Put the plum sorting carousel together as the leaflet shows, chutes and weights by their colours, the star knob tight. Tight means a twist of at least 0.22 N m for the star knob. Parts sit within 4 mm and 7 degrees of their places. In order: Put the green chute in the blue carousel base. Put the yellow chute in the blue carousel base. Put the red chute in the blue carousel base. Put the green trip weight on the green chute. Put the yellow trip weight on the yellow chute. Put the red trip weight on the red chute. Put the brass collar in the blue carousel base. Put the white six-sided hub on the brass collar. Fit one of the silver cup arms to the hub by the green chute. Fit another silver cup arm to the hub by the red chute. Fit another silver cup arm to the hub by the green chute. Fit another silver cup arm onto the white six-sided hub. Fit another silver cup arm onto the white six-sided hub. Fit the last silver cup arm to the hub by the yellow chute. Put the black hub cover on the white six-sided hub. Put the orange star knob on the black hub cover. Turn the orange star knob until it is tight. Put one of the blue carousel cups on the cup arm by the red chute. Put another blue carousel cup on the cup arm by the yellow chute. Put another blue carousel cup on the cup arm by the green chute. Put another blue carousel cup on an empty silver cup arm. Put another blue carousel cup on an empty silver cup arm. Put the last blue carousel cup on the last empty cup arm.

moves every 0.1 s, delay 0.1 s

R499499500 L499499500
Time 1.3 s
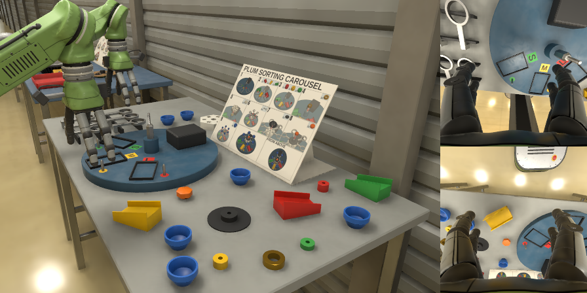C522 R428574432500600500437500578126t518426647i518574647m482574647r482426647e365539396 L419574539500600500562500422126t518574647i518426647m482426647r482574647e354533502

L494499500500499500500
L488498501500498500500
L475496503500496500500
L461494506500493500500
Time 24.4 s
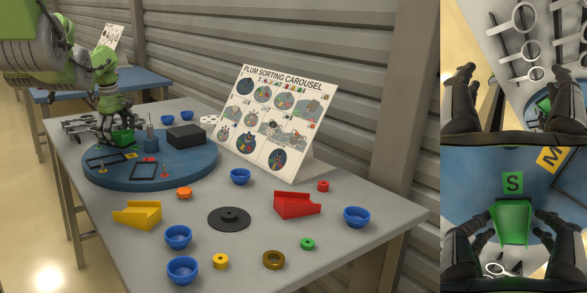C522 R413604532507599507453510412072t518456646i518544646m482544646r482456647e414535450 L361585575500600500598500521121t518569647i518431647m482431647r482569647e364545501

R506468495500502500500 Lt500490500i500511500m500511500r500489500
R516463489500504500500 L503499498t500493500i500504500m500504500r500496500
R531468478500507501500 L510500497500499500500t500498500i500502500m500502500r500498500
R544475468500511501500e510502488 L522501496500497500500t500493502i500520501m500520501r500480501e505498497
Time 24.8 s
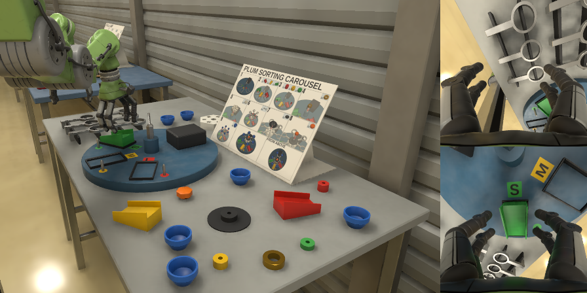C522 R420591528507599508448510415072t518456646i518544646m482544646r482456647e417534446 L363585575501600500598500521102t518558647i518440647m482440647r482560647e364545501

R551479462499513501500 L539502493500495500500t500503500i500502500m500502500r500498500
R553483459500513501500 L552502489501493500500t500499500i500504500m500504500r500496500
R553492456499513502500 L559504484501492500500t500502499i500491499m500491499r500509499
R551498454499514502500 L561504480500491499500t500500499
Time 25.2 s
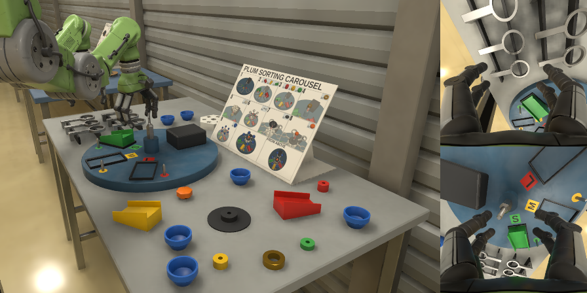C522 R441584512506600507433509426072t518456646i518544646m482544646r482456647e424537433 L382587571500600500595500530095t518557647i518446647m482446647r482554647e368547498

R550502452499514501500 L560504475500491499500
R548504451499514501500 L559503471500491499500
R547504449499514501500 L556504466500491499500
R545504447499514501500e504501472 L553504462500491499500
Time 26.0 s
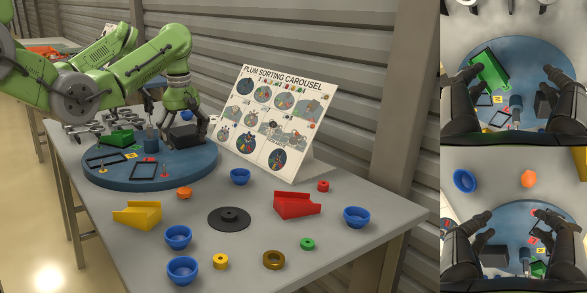C522 R479587470504600505409505458072t518456646i518544646m482544646r482456647e428541410 L427591542499600501585500553100t518558647i518442647m482442647r482558647e375552491

R535504441499514501500 L537504446499491499500
R532504439499514501500 L534504444499491499500
R530504437498514500500 L530504441499491499500
R527505436498514500500 L526504439499492499500
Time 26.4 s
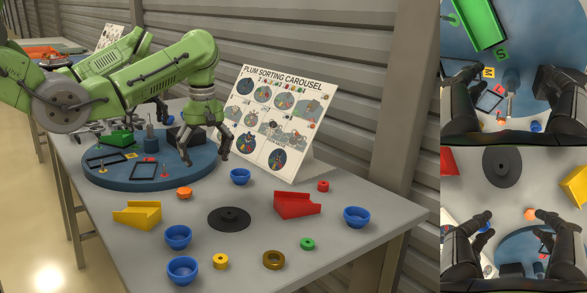C522 R493589446503600504403504476072t518456646i518544646m482544646r482456647e427541403 L442593519499600501577500564100t518558647i518442647m482442647r482558647e376554487

R523505435499514501500 L522504438499492499500
R519505434499514501500 L518504437499491499500
R515504432498514500500 L514504436499491499500
R511504432498514500500 L511504435499491499500
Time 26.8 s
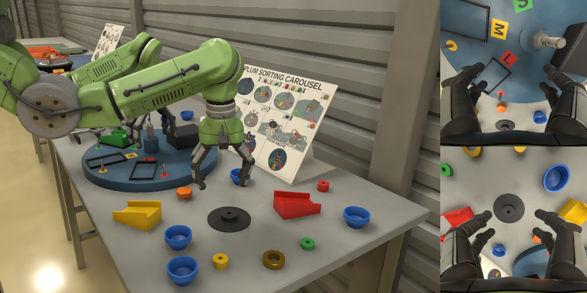C522 R502591419502600503400502496072t518456646i518544646m482544646r482456647e426542399 L450595493500600501569500573100t518558647i518442647m482442647r482558647e377556483

R507504432498514501500 L508504435499491499500
R503504431498514501500 L504504434499491500500
R497504431498514501500e500497493 L501504434499492500500
R491504432498514501500e498495493 L500505434499492500500
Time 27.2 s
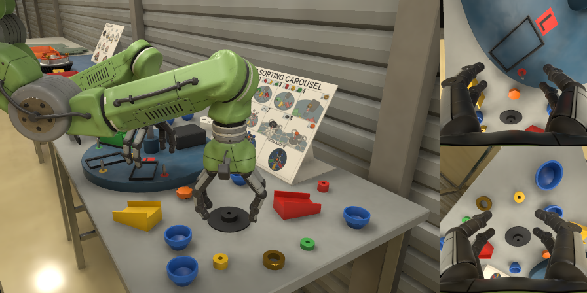C522 R504593391501600502401501516072t518456646i518544646m482544646r482456647e427541396 L452597466500600502559499581100t518558647i518442647m482442647r482558647e380557478

R483504434498514501500e496498494 L498506435498491500500e508503492
R474504440498514501500 L497506437498491499500
R463504451499513500500 L499506439499492499500
R459503466499511500500 L501506447499493500500
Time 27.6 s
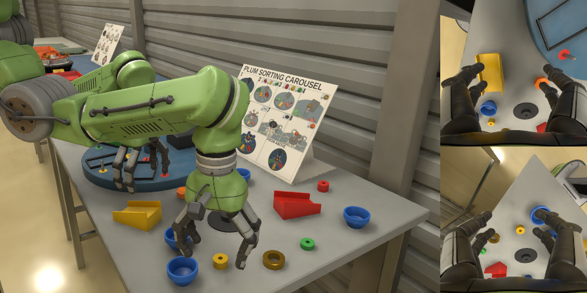C522 R494594366501600502406500535072t518456646i518544646m482544646r482456647e423541395 L452600439500600502549499587100t518558647i518442647m482442647r482558647e385557471

R466502482498508501500 L502504463498495500500
R477501493498505501500 L502502479498497500500
R488501499 L501501492
hold
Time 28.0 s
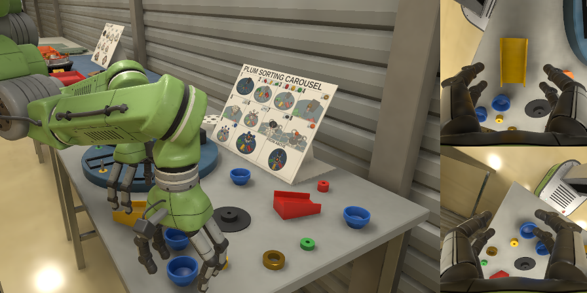C522 R484595361501600500409501542072t518456646i518544646m482544646r482456647e416541398 L453601428499600501544500590100t518558647i518442647m482442647r482558647e389556467

R498500500
hold
L499499500
hold
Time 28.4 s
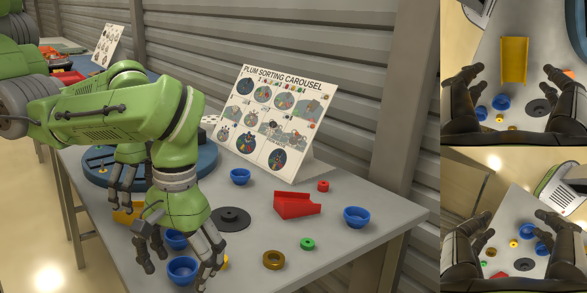C522 R484595361500600500409500542072t518456646i518544646m482544646r482456647e416541398 L453601428500600500544500590100t518558647i518442647m482442647r482558647e389556467

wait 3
R499499501
R499500502 L499500501
hold
hold
L499499501
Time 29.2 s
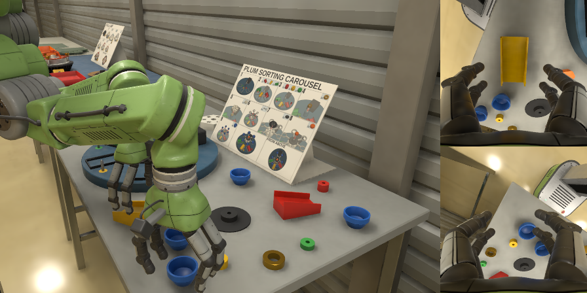C522 R484595362500600500409500542072t518456646i518544646m482544646r482456647e416541398 L453601429500600500544500590100t518558647i518442647m482442647r482558647e389556467

hold
L499503501t500492500i500504500m500504500r500496500
L498511501t500487500i500509500m500509500r500491500
L497520502t500487500i500511500m500511500r500489500
L497526501t500493500i500511500m500511500r500489500
L498525501t500497500i500511500m500511500r500489500
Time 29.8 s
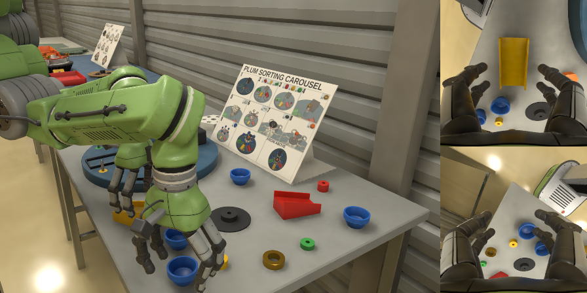C522 R484595362500600500409500542072t518456646i518544646m482544646r482456647e416541398 L453607429499600500544500590079t518546647i518451647m482451647r482549647e387557468

L499517500t500498500i500512500m500512500r500488500
L499508501t500496500i500512500m500512500r500488500
Lt500494500i500510500m500510500r500490500
L499500501t500491500i500505500m500505500r500495500
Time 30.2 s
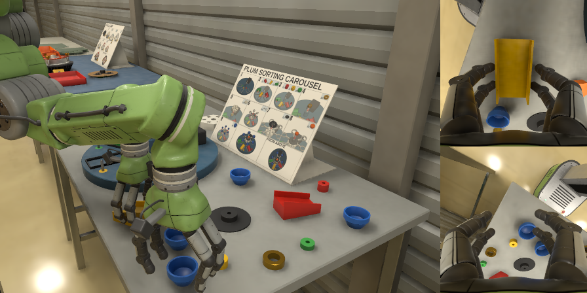C522 R484595362500600500409500542072t518456646i518544646m482544646r482456647e416541398 L453614429499600500544500590062t518542647i518464647m482464647r482536647e387558468

Lt500499500i500503499m500503499r500496499
L499498500t500490498i500518495m500519495r500480495
L499494500t500477494i500537486m500537486r500462486
L499488500t500465487i500550475m500550475r500448474
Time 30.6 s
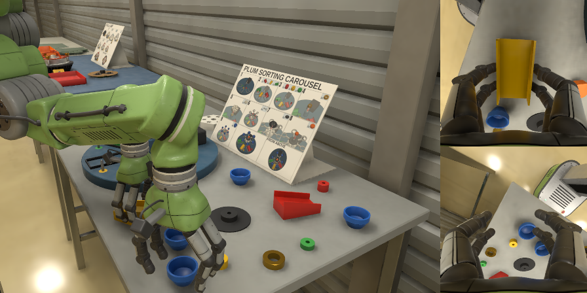C522 R484595362500600500409500542072t518456646i518544646m482544646r482456647e416541398 L453613429500600500544500590051t518536646i518469646m482468646r482535647e387558468

L499480500t500468489i500546478m500547478r500449476
L499476500t500470490i500543480m500544480r500453478
L499478500t500473492i500540483m500541483r500455481
L499484500t500474492i500539484m500540484r500457482
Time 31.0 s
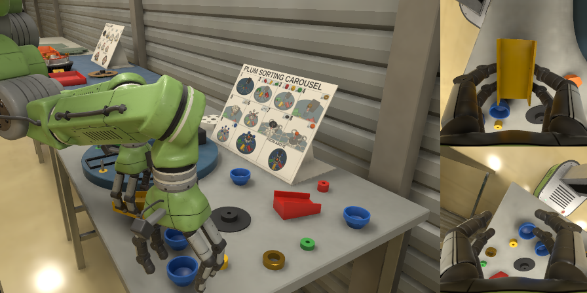C522 R484595362500600500409500542072t518456646i518544646m482544646r482456647e416541398 L453605429500600500544500590049t518535646i518470646m482469646r482534646e388557468

L499491500t500475493i500537485m500538485r500458484
Lt500476493r500459484
Li500536486m500537486
hold
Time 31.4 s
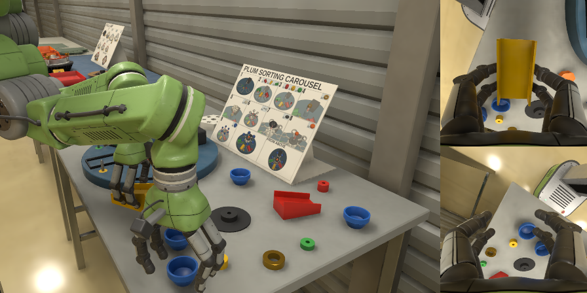C522 R484595362500600500409500542072t518456646i518544646m482544646r482456647e416541398 L453602429500600500544500590049t518535646i518470646m482469646r482534646e388556467

L498499503500499500500t500477494r500460485
L495498509500497500500
L489496519500493500500
L481494533500487500500
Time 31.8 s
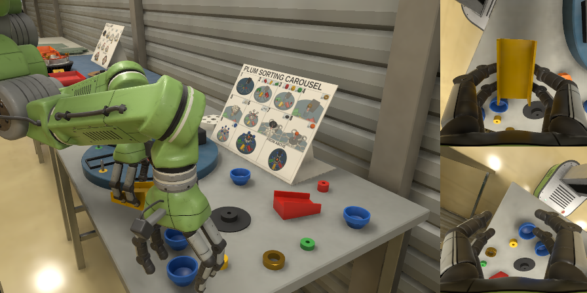C522 R484595361500600500409500542072t518456646i518544646m482544646r482456647e416541398 L451602433499600500540500592049t518535646i518470646m482469646r482534646e386557469

L475491544500482500500
L471490551500479500500
L470490554501477500500
L469490556501477500500
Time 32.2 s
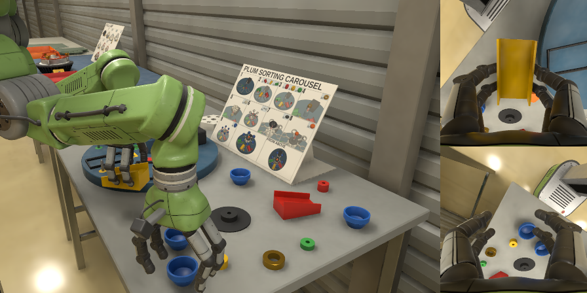C522 R484595362500600500409500542072t518456646i518544646m482544646r482456647e416541398 L440598452500600499513501599049t518535646i518470646m482469646r482534646e371560479

L469491556501477501500
L469492556501477501500
R499499500 L470494555501477501500
L469497555501477501500
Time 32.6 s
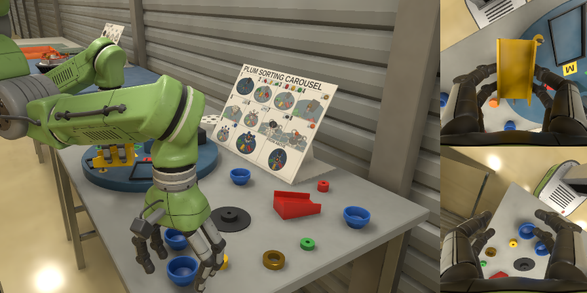C522 R484595362500600500409500542072t518456646i518544646m482544646r482456647e416541398 L428594475500600499480501598049t518535646i518470646m482469646r482534646e356558482

L470502554501477501500
L472509549502479501500
L478513539502483501500
L486515526502489500500
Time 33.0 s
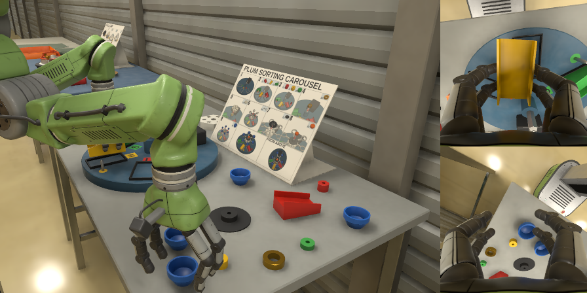C522 R484595362500600500409500542072t518456646i518544646m482544646r482456647e416541398 L417597495500600499453501588049t518535646i518470646m482469646r482534646e346558476

L492512515501494500500
L496507506
hold
hold
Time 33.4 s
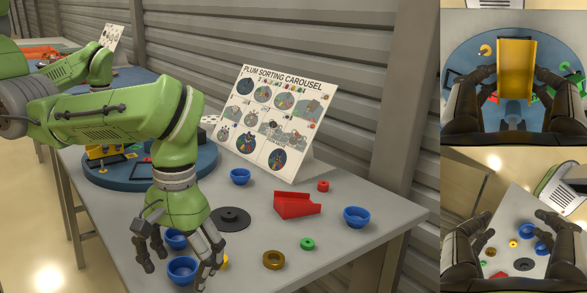C522 R484595362500600500409500542072t518456646i518544646m482544646r482456647e416541398 L415600499500600499448501585049t518535646i518470646m482469646r482534646e345558474

hold
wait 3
L500502500500498500500
L500506499500496500500
L500510499
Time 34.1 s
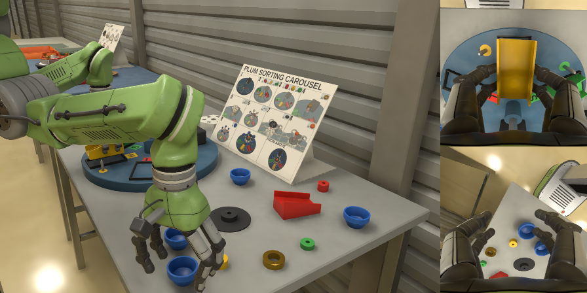C522 R484595362500600500409500542072t518456646i518544646m482544646r482456647e416541398 L415601499500600500447500584049t518535646i518470646m482469646r482534646e345558474

L500512500
L499511500
L499508500
L499504500
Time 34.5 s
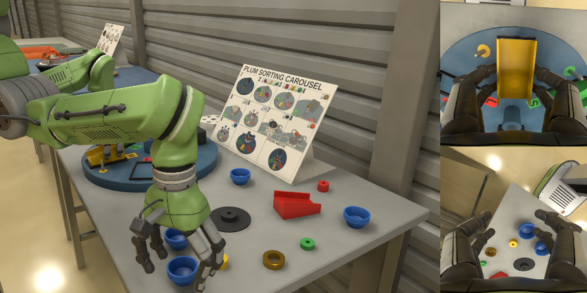C522 R484595362500600500409500542072t518456646i518544646m482544646r482456647e416541398 L415606498500600500445500584049t518535646i518470646m482469646r482534646e344558474

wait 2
Lt500482496i500527491m500528491r500468490
Lt500494499i500510498m500510498r500489498
Lt500501500i500499500m500499500r500501500
Lt500501500i500499500m500499500r500501500
Lt500502500i500499500m500499500r500501500
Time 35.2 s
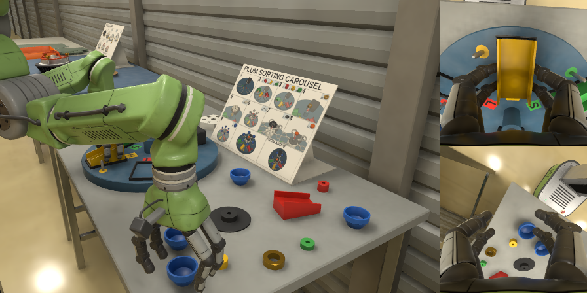C522 R484595362500600500409500542072t518456646i518544646m482544646r482456647e416541398 L415606499500600500445500584054t518537646i518467646m482466646r482536646e344558474

Lt500502500i500499500m500499500r500501500
Lt500505500i500493500m500493500r500505500
Lt500507500i500488500m500489500r500509500
Lt500505500i500490500m500491500r500507500
Lr500504500
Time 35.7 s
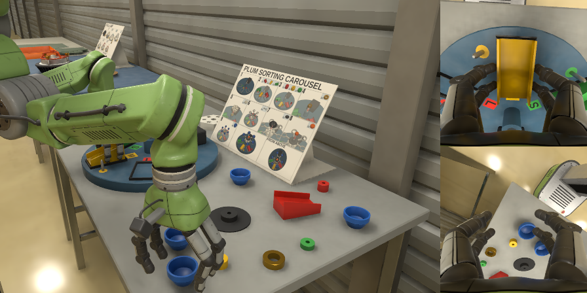C522 R484595362500600500409500542072t518456646i518544646m482544646r482456647e416541398 L415606499500600500445500584068t518543646i518459646m482459646r482542647e344558474

R503500500500498500500t500495500i500505500m500505500r500495500 L500496500
R511500501500493500500t500490500i500510500m500511500r500490500 L500488500i500500501
R524501505500484500500t500487500i500513500m500514500r500487500 L502477501
R540502513500472500500m500510500 L506466503500499500500
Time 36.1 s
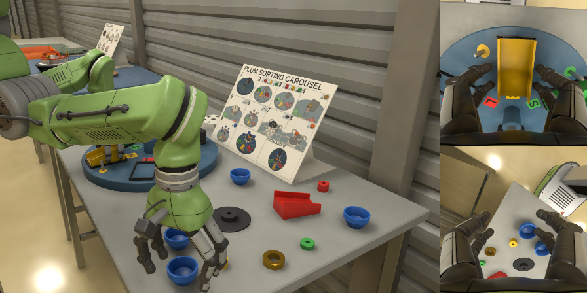C522 R487595362500600500407500536085t518449646i518550646m482550647r482450647e420541396 L415603499500600500445500584072t518544646i518456646m482456646r482544647e345558474

R549503523500463500500t500495500 L517462509500497500500
R552503535500458499500 L534466518500494500500
R549504545500457499500 L546470528500492501500
R544504552501456499500 L547472535500492501500
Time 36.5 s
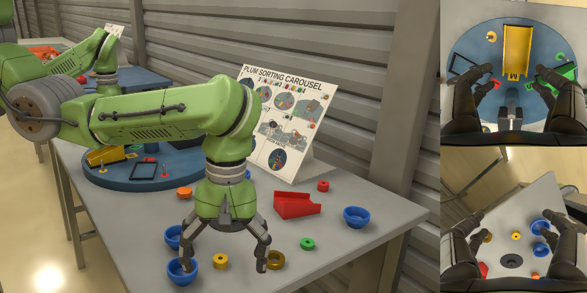C522 R506597373499600500401499484099t518442646i518557646m482558647r482443647e435540393 L425589504500600500440500580072t518544646i518456647m482456646r482544647e361553480

R539503555501456499500 L543472542500492500500
R535502557501456499500 L536472549500491499500
R532502559501456498500 L525477556501491499500
R529503560501456498500 L511489561501491499500
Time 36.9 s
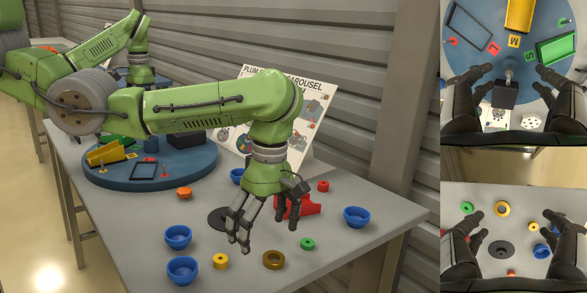C522 R523599396498600499430498429099t518442646i518557646m482558647r482443647e448537398 L442578522499600499431500572072t518544646i518456647m482456646r482544647e380542490

R527503561501456499500 L497500564501490499500
R526502562501456499500 L484507563501490499500
R525502561501457499500 L471510560501490499500
R524503558501459499500 L460511555501491499500
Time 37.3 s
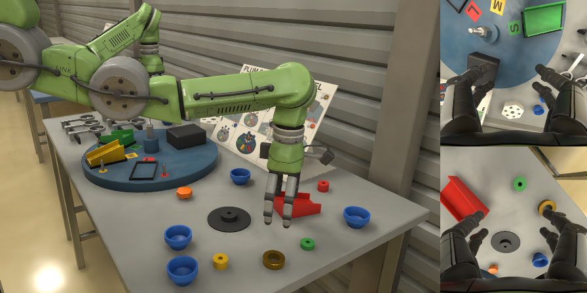C522 R534601421499600499485499401099t518442646i518557646m482558647r482442647e461532407 L440578547499600499422500562072t518544646i518456647m482456646r482544647e385542501

R521502548502465499500 L451510548501491500500
R515501534502475499500 L445510540501490500500
R508500519501485499500 L441511531501490500500
R503499507 L436511524501490501500
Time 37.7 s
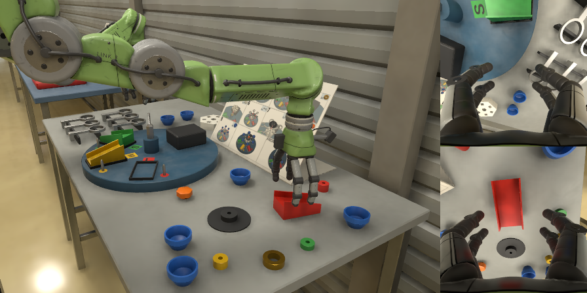C522 R542602439499600499529500404099t518442646i518557646m482558647r482442647e471527415 L420583566501600499414501551072t518544646i518456647m482456646r482544647e379545505

L434511516501491501500
R499499499501500499500 L433511509501491501500
L432511502501490501500
L432511495501490501500
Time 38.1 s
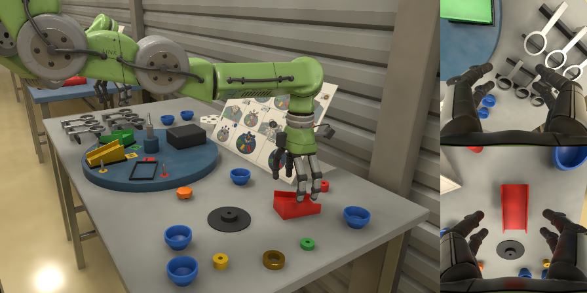C522 R543602440500600500532500405099t518442646i518557646m482558647r482442647e471527416 L393587573501600500408501539072t518544646i518456647m482456646r482544647e370548501

L434511488500491501500
L436512480500491501500
L439511474500490501500
L444511468500491501500
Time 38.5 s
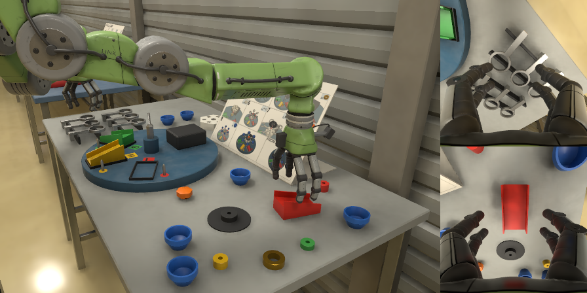C522 R543602440500600500532500405099t518442646i518557646m482558647r482442647e471527416 L367591567501600500404501527072t518544646i518456647m482456646r482544647e365550491

L454509470500492501500
L469507477500495501500
L482504486499497501500
L492502493
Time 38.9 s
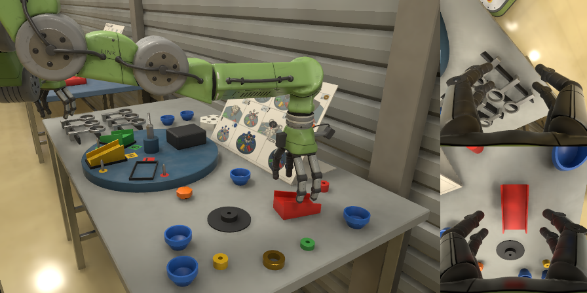C522 R543602440500600500532500405099t518442646i518557646m482558647r482442647e471527416 L350595556501600501401501517072t518544646i518456647m482456646r482544647e364551483

hold
L499500499500500501500
hold
L499500499
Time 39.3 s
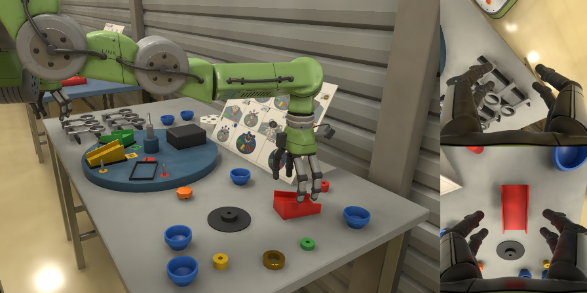C522 R543602440500600500532500405099t518442646i518557646m482558647r482442647e471527416 L349595556500600500401500517072t518544646i518456647m482456646r482544647e364551483

hold
hold
R500500498 L500500499
hold
L499500499
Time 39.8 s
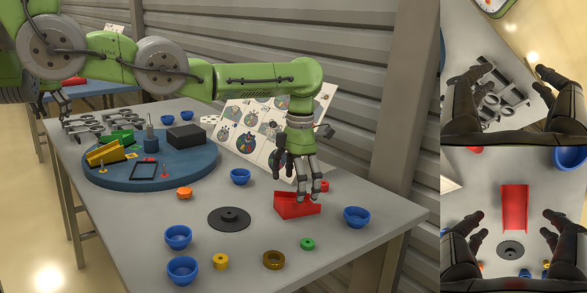C522 R543602440500600500532500405099t518442646i518557646m482558647r482442647e471527415 L349595556500600500401500516072t518544646i518456647m482456646r482544647e364551482

hold
hold
R499508499500501500500t500504500i500497500m500497500r500502500
R498517498500502500500t500509500i500491500m500492500r500508500
R498525498500502500500t500513500i500487500m500488500r500512500
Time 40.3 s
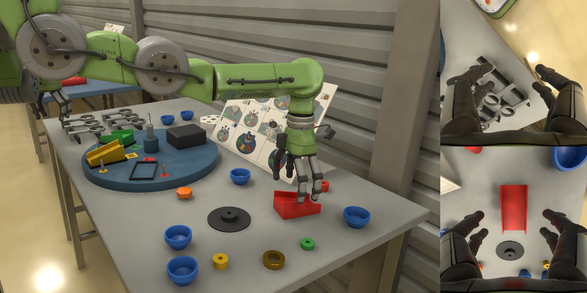C522 R543604440499600500531500405096t518444646i518556646m482556646r482443647e471528415 L349595555500600500401500516072t518544646i518456647m482456646r482544647e364551482

R499525499i500487500m500488500r500512500
R499519499i500487500m500488500r500512500
R499511499t500503500i500488500m500488500r500512500
Rt500504500i500488500m500488500r500512500
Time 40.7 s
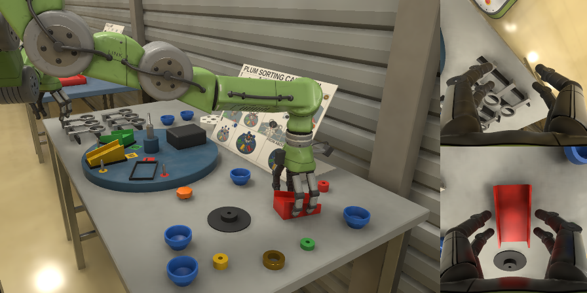C522 R543613439499600500530500405069t518456646i518541646m482542646r482458647e473530416 L349595555500600500401500516072t518544646i518456647m482456646r482544647e364551482

Rt500506500i500495500m500495500r500505500
Rt500509500i500496500m500495500r500505500
Rt500502500i500495499m500495499r500505499
R499495500t500512498i500478495m500478495r500523495
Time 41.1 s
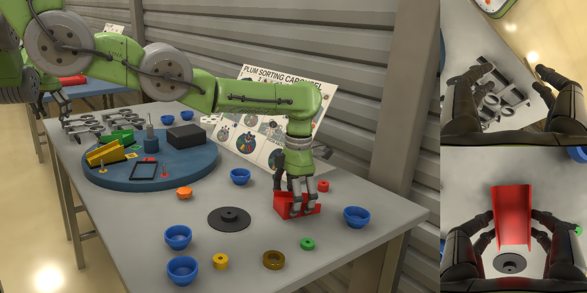C522 R543614439500600500530500405054t518463647i518534646m482534647r482465647e472530416 L349595555500600500401500516072t518544646i518456647m482456646r482544647e364551482

R499490500t500525493i500461485m500461485r500541485
R500482499t500536487i500451474m500450474r500553473
R499476499t500533488i500454477m500453477r500551475
R500476500t500530490i500457480m500456480r500548478
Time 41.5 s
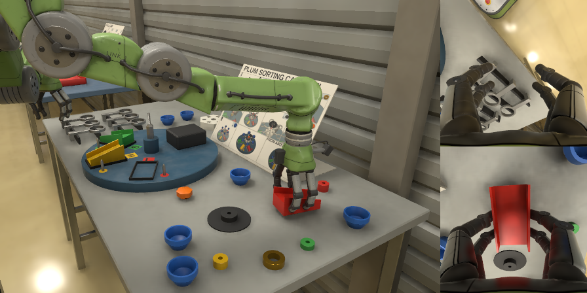C522 R543609439500600500530500405049t518465646i518530646m482531646r482466646e471529415 L349595555500600500401500516072t518544646i518456647m482456646r482544647e364551482

R499481500t500528491i500459482m500458482r500545481
R499489500t500526492i500460483m500460483r500543482
Rt500525493i500462484m500461484r500542483
Rm500462485r500541484
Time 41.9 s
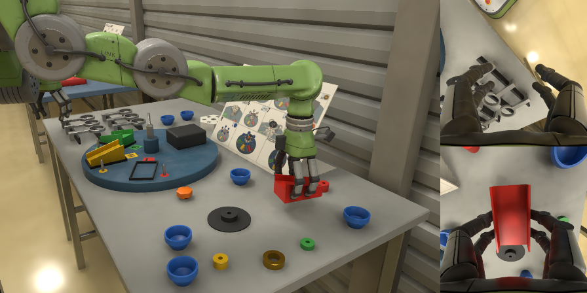C522 R543603439500600500530500405049t518465646i518530646m482531646r482466646e471528415 L349595555500600500401500516072t518544646i518456647m482456646r482544647e364551482

Rt500524493i500463485
R498499499500501500500
R492498502500504500500m500463486r500540485
R483497506500508500500
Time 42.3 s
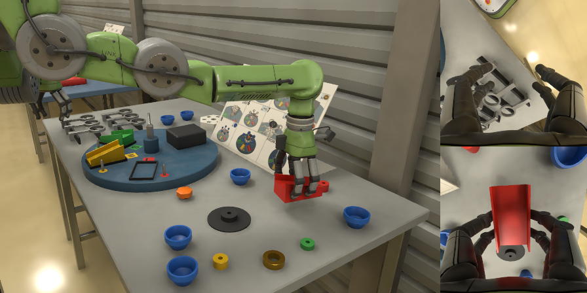C522 R543603439500600500529500404049t518465646i518530646m482531646r482466646e470528415 L349595555500600500401500516072t518544646i518456647m482456646r482544647e364551482

R469495513500516500500
R456494519500523500500
R446493523500528500500t500523494i500464486
R442493525500530500500
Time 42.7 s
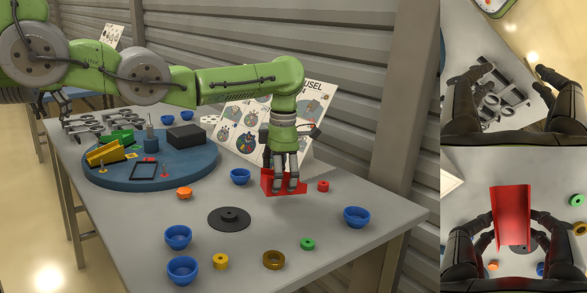C522 R529601446500600500504500400049t518465646i518530646m482531646r482466646e455534415 L349595555500600500401500516072t518544646i518456647m482456646r482544647e364551482

R441493526500531501500m500464486
R441493526500532501500
R441493526500532501500
R441494526500532501500
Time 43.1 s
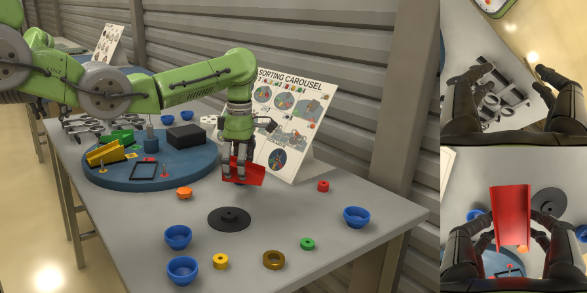C522 R505598456501600500460501408049t518465646i518530646m482531646r482466646e438540413 L349595556500600500401500516072t518544646i518456647m482456646r482544647e364551483

R440494526500532502500
R440493525500531502500
R440494525500531501500
R441497526500532501500
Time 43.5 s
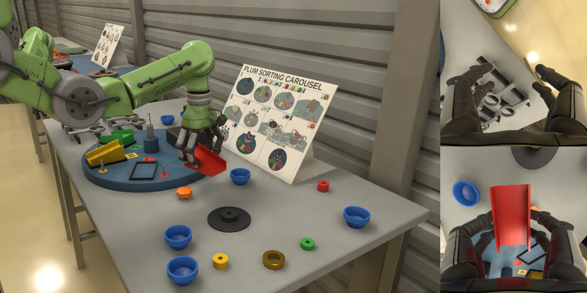C522 R480595467501600500424500435049t518465646i518530646m482531646r482466646e428543410 L349595556500600500401500516072t518544646i518456647m482456646r482544647e364551483

R441499526500532501500
R441500525500531501500
R445504523501529501500
R453509520501525501500
